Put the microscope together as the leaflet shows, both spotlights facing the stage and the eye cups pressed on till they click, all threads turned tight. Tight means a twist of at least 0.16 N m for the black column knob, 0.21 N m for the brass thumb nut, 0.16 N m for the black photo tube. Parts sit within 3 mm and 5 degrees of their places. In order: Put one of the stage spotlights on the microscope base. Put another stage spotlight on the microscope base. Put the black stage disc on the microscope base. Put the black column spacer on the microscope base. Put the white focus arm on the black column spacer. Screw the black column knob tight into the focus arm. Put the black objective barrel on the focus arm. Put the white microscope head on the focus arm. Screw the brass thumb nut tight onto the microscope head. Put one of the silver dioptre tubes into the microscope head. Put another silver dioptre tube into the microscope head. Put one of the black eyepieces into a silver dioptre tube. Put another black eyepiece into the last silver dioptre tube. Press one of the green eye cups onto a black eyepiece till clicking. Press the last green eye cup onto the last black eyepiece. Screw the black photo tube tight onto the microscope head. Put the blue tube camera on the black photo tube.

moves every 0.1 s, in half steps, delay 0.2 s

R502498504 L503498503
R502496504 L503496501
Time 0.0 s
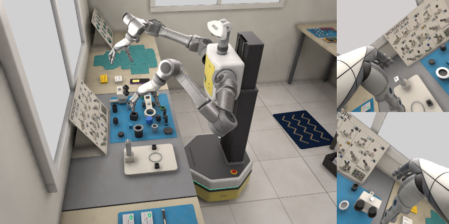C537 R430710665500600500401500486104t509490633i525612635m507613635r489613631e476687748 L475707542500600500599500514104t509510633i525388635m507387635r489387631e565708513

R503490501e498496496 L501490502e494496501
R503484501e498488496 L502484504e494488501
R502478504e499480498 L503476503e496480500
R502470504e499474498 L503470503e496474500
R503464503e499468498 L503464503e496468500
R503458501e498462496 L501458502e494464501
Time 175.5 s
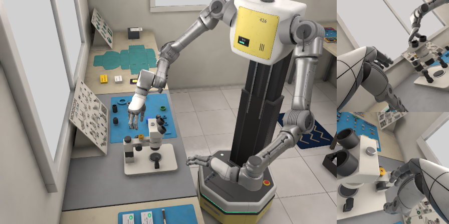C537 R463737551498600500456499410053t513516634i525585635m507585636r489543571e503689660 L536743472431567527562574476104t509510633i525388635m506387635r489387631e645700506

R472520608500502500500
R472520608500504500500
R472522608
R474524607501502497500
R471524606501504497500
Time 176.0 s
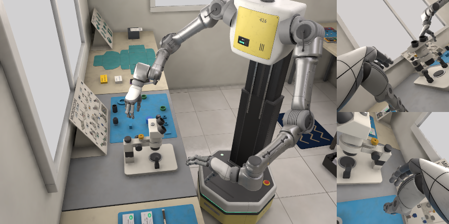C537 R456742577498600499453499412053t513516634i525585635m507585636r489544571e506684679 L536743472431567527562574476104t509510633i525388635m506387635r489387631e645700506

R471526606
R472528608500504500500
R474528607
R473530605500504500500
R474532602
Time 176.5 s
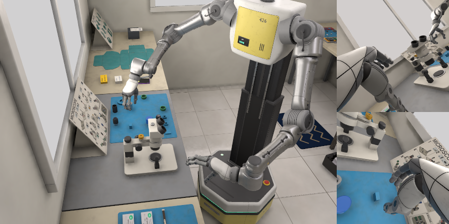C537 R449749606500600499451499413053t513516634i525585635m507585636r489544571e509675698 L536743472431567527562574476104t509510633i525388635m506387635r489387631e645700505

R476534602502504499500
R477536595
R479536583
R483536566
R489536550
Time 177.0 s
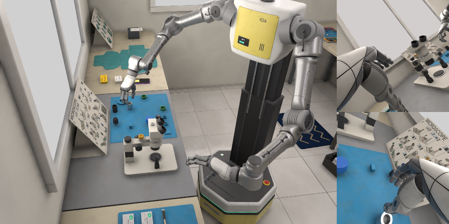C537 R441760635500600499449500414053t513516634i525585635m507585636r489544571e510664708 L536743472431567527562574476104t509510633i525388635m506387635r489387631e645700505

R493532529501502502500
R499526513
R502512506
R503502501
hold
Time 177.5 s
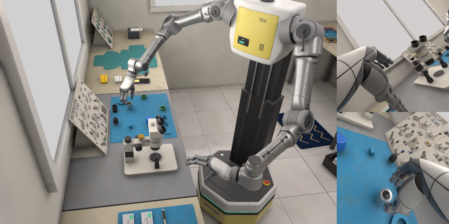C537 R438768645500600499448499415053t513516634i525585635m507585636r489544571e509665706 L536743472431567527562574476104t509510633i525388635m506387635r489387631e645700505

hold
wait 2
R504496498
R506496498
hold
hold
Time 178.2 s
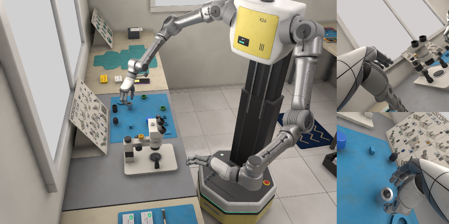C537 R438769645500600500448500415053t513516634i525585635m507585636r489544571e509666706 L536743472431567527562574476104t509510633i525388635m506387635r489387631e645700505

hold
R504512500t501504500i500497500m500496500
R507528501501500497500t501505500i500495500m500494500
R507530501t501505500
R504520498500500500500t501504500i500495500m500494500
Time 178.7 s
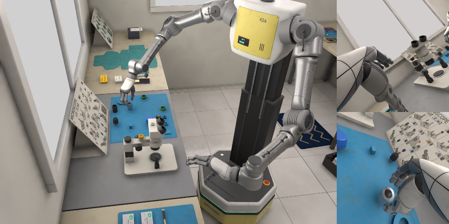C537 R439771645500600500448500415050t513518634i525584635m507584636r489544571e509667705 L536743472431567527562574476104t509510633i525388635m506387635r489387631e645700505

R504510498t501504500i500496500m500494500
Rt501504500i500496500m500494500
Rt501504500i500496500m500494500
R503496501t501504500i500496500m500494499
Rt500499500i500496500m500499499
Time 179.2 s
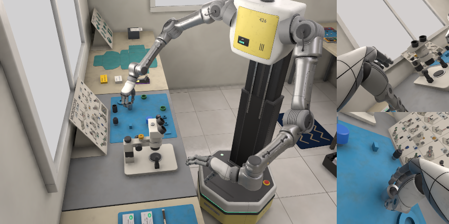C537 R439775645501600500448500415035t514524634i525577635m507575636r489544571e509670703 L536743472431567527562574476104t509510633i525388635m506387635r489387631e645700505

Ri500496500
Ri500496500
Rt500501500i500498500
Rt501510498i500498499m500496499r500500499
Rt502519496i499494498m499493498r500500497
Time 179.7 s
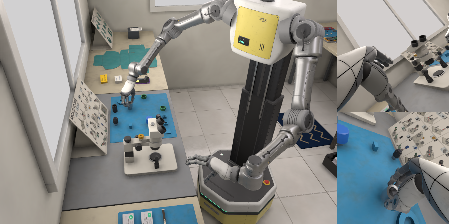C537 R439775645501600500448500415033t514523634i526572635m507573635r489544571e509670703 L536743472431567527562574476104t509510633i525388635m506387635r489387631e645700505

Rt502524494i499491497m499490497
Rt502521494i498490497r500500497
R502494499t501521495i498489497m500489496r500500497
R504480498t501520495r500500497
R507462495499500503500t501520495i499488497r500500497
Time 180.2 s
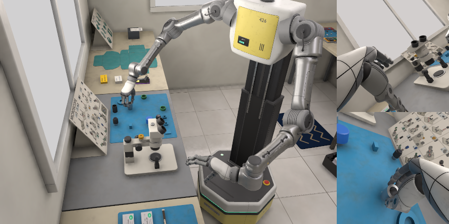C537 R439775645501600500448500415029t515527634i525572635m506573635r489544567e509670703 L536743472431567527562574476104t509510633i525388635m506387635r489387631e645700505

R514442483t501521494r500501497
R528430469498502505500t501521494i499489497r500501497
R542424451497504508500t501521494r500501497
R556424437494504511500t501521494r500501497
R560428431493506514500t501521494
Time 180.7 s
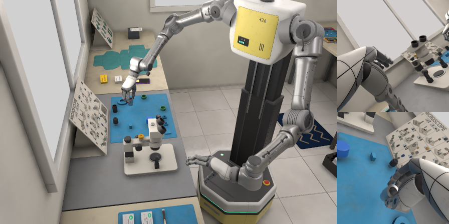C537 R443763640498600499447498415029t515527634i526572635m507572635r489545563e512665709 L536743472431567527562574476104t509510633i525388635m506387635r489387631e645700505

R560434427492508517500t501521494r500501499
R563440423491508519500t501521494r500501499
R565444422493508518500t501521494
R564446420493508518500t501521494
R565448418493508518500t501521494
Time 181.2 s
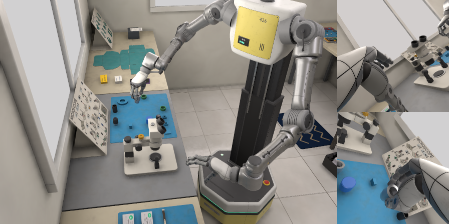C537 R457745620483598494443485419029t515527634i526572635m507572635r489546560e530680713 L536743472431567527562574476104t509510633i525388635m506387635r489387631e645700505

R567450417493508518500t501521494
R566454415493508518500t501521494
R566456415494508518500t501521494
R565458413494508518500t501521495
R565460413494508518500t501521495
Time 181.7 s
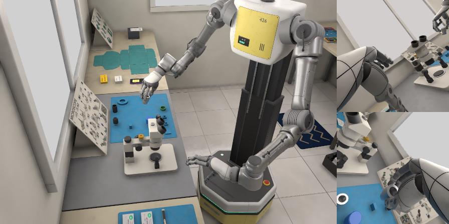C537 R475730596465593490441469426029t515527634i526572635m507572635r489546560e551705694 L536743472431567527562574476104t509510633i525388635m506387635r489387631e645700505

R565462413493506518500t500521494
R565464413494506518500t500521494
R564466412494508518500t500521494e552532404
R562468411494508518500t500521494e520520420
R561468409494508518500t500521494e479508435
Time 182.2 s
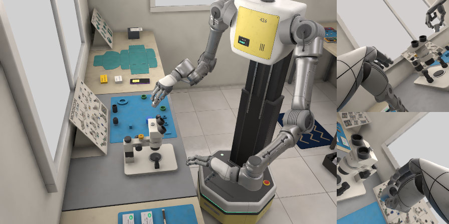C537 R491720572449585489441456432029t515527634i526572635m507572635r489546560e566717669 L536743472431567527562574476104t509510633i525388635m506387635r489387631e645700505

R559472409494506518500t500521494e451502436
R557476408494506518500t500521494e437498429
R553480406494506518500t500521494e429494415
R551482404496506517500t500521494e427486405
R541492407497504512500t500521494e432480401
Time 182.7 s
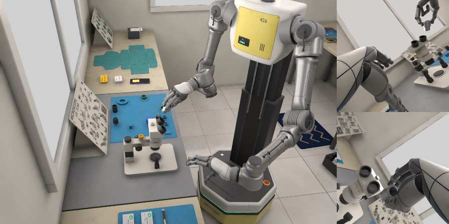C537 R505713546435575489445443438029t515527634i526572635m507572635r489546560e555718649 L536743472431567527562574476104t509510633i525388635m506387635r489387631e645700505

R527500415497504508500t500521494e461480408
R505514435t500521494i498489497e485486435
R488524457500500500500t500520494
R480526478t500520494
R480522493t500521494
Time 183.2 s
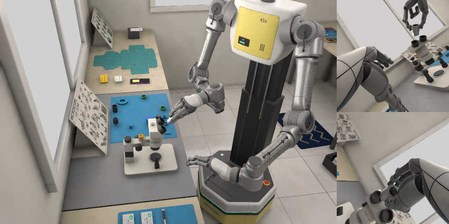C537 R510714526429569491448438441029t515527634i526572635m507572635r489546560e546714631 L536743472431567527562574476104t509510633i525388635m506387635r489387631e645700506

R486512502t500521495
Rt500521495
Rt500521495
Rt500521494
Rt500521494
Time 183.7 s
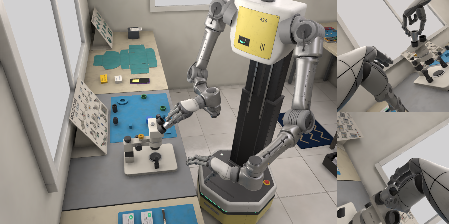C537 R507718524429570490448439441029t515526634i526571635m507572635r489546560e545713630 L536743472430567527562575476104t509510633i525388635m506387635r489387631e645700506

Rt500521494
R500498504t500521494
R499498507t499521494
Rt499521494
Rt499521494
Rt499521494
R499500503t499521494
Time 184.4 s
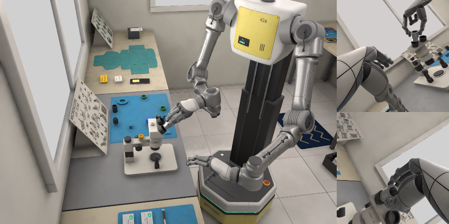C537 R506718524429570490448439441029t515526634i526571635m507572635r489546560e544713630 L536743472431567527562575476104t509510633i525388635m506387635r489387631e645700506

R498500501t499521494
R496500500501502502500t499521494
R495502498503504503500t499521494
R495504498t499521494
R496502500500500500500t499521494
R494502502t499521494
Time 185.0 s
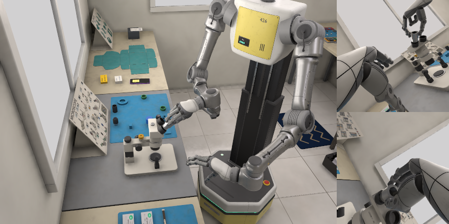C537 R505719524428569493447439441029t515526634i526571635m507572635r489546560e545713628 L536743472431567527562574476104t509510633i525388635m506387635r489387631e645700506

R495502504t499521494
R494502502t499521494
R494502502t499521494
R494504502t499521494
R494506502t499521494
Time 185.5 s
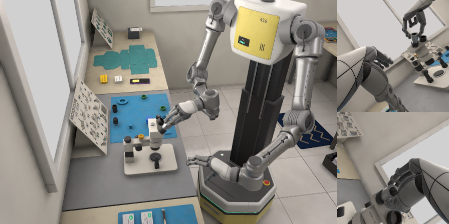C537 R504720523428569493447439441029t515526634i526571635m507572635r489546560e544713629 L536743472431567527562574476104t509510633i525388635m506387635r489387631e645700506

R492506501t499521494
R492504501t498521494
R492506501t498521494
R494506501t498521494
R494504502t498521494
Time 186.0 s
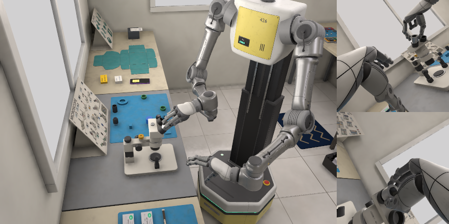C537 R502722523428569493447439441029t515526634i526571635m507572635r489546560e543713629 L536743472431567527562574476104t509510633i525388635m506387635r489387631e645700506

Rt498521494
Rt498521494
Rt498521494
R499500503t498521494
Rt498520494
Rt498515496i499492498m500492497
Rt499505499i500497499m500497499
R499498503t500500501i500501500m500501500
Rt500499500
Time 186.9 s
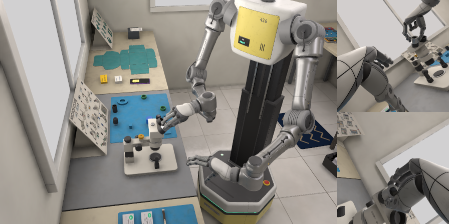C537 R501723523428569492447439441029t515526634i526571635m507572635r489546560e543713629 L536743472430567527562575476104t509510633i525388635m506387635r489387631e645700505

Ri500501500m500501500
Rt500500499i500501500m500501500
Rt500498500i500503500m500503500
R502498504t499494500i500508500m500507500r500499503
R504496505t499491500i500511500m500510500r500499506
R516484506t499494500m500509500r500499507
R531468511t500498500r500499506
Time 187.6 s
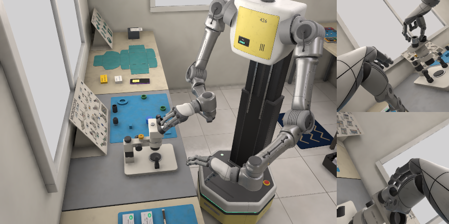C537 R501723523428569493447439441042t514520634i526578635m507578635r489546561e543713629 L536743472431567527562574476104t509510633i525388635m506387635r489387631e645700506

R542458528500498496500r500499505e513506510
R541456550501496491500r500499504e511510530
R518480577504494485500e503510564
R490506598506490478500r500499501e492506593
R468528603508488473500e481500608
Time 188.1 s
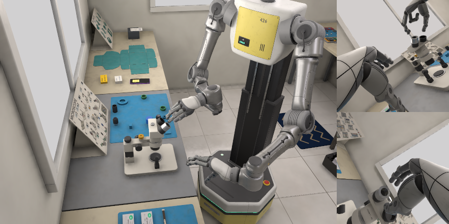C537 R509715528431572491446441440052t513516634i526585635m507585635r489544570e546714633 L536743472430567527562575476104t509510633i525388635m506387635r489387631e645700506

R457540597507488471500e474490607
R453548590507488471500e468480603
R454552585509488470500e464472600
R452558581509488470500e460466595
R451560580510488472500e455458589
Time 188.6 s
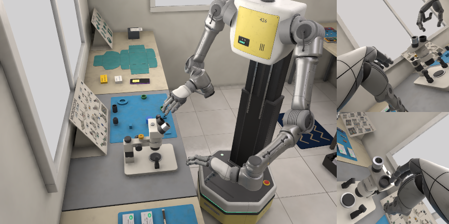C537 R502725555454588490441461429052t513517634i526585635m507585635r489543571e539711666 L536743472431567527562574476104t509510633i525388635m506387635r489387631e645700505

R452564575510488472500e452452581
R452568571510488472500
R452574566510488472500
R456576560510486472500
R463576551509488475500
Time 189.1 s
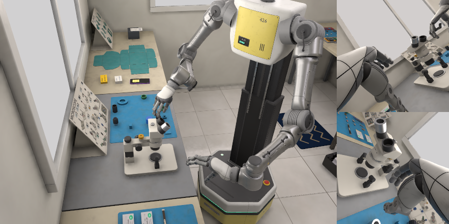C537 R490743576480598494442483420052t513517634i526585635m507585635r489543571e528699687 L536743472431567527562574476104t509510633i525388635m506387635r489387631e645700505

R470572541507492480500
R479564528505494487500
R490556517503496492500
R497542508
R502530504
